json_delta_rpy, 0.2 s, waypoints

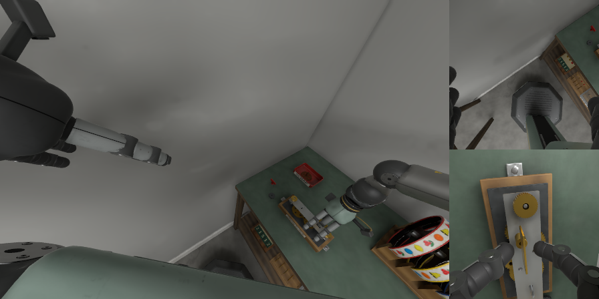R 379 -351 111, -10 12 -99, -62 77 15, 19, tips 0 -19 145, 23 96 135, 0 17 146, -23 96 134. L 244 194 594, 42 0 -91, 0 -100 0, 126, tips 0 76 145, 23 -74 147, 0 -74 147, -23 -74 147. Base. Camera 131 11 752, 66 10 -74, 15 -99 0

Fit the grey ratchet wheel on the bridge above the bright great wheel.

{"right": {"position": {"x": 6.5, "y": 8.2, "z": 11.1}, "rotation": {"roll": -0.5, "pitch": 0.0, "yaw": 0.0}, "grip": 0.28, "thumb": {"thumb_x": 0.0, "thumb_y": -10.0, "thumb_z": 0.0}, "index": {"index_x": 0.0, "index_y": 4.0, "index_z": -3.0}, "middle": {"middle_x": 0.0, "middle_y": 10.0, "middle_z": 0.0}, "ring": {"ring_x": 0.0, "ring_y": 6.2, "ring_z": -5.6}}, "left": {"position": {"x": -0.1, "y": 0.0, "z": 0.0}, "rotation": {"roll": -0.1, "pitch": -0.1, "yaw": 0.0}}}
